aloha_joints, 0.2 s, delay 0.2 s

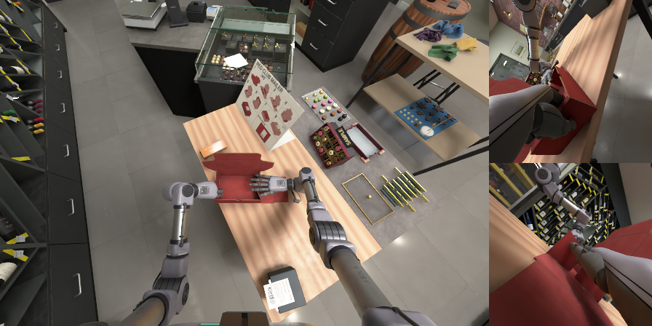R joints 26 6 38 83 -87 -123, 451 -95 867, 10 64 -76, -7 77 64, 30, tips 56 104 75, 30 144 97, 5 153 102, -20 145 97, -44 121 86. L joints -2 0 102 42 -84 -98, 423 154 919, 34 -7 -94, 6 100 -5, 3, tips 15 -52 122, 23 -70 124, 5 -70 123, -12 -43 54, -28 -40 51. Torso joints 639. Base. Head 0 66. Camera 220 0 1730, 41 0 -91, 0 -100 0
[-0.036, 0.004, 1.785, 0.725, -1.467, -1.712, 0.03, 0.015, -0.052, 0.122, 0.023, -0.070, 0.124, 0.005, -0.070, 0.123, -0.012, -0.043, 0.054, -0.028, -0.040, 0.051, 0.448, 0.109, 0.666, 1.455, -1.521, -2.151, 0.31, 0.056, 0.104, 0.075, 0.030, 0.144, 0.097, 0.005, 0.153, 0.102, -0.020, 0.145, 0.097, -0.044, 0.121, 0.086, 0.639, 0.000, 0.000, 0.000, 0.001, 1.153]

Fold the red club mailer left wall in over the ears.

[-0.040, -0.002, 1.761, 0.711, -1.454, -1.729, 0.00, 0.019, -0.066, 0.116, 0.023, -0.061, 0.121, 0.004, -0.061, 0.120, -0.012, -0.044, 0.056, -0.027, -0.039, 0.051, 0.432, 0.104, 0.673, 1.422, -1.501, -2.114, 0.27, 0.050, 0.106, 0.074, 0.029, 0.138, 0.101, 0.005, 0.153, 0.102, -0.020, 0.145, 0.097, -0.040, 0.105, 0.099, 0.638, 0.000, 0.000, 0.000, -0.001, 1.153]
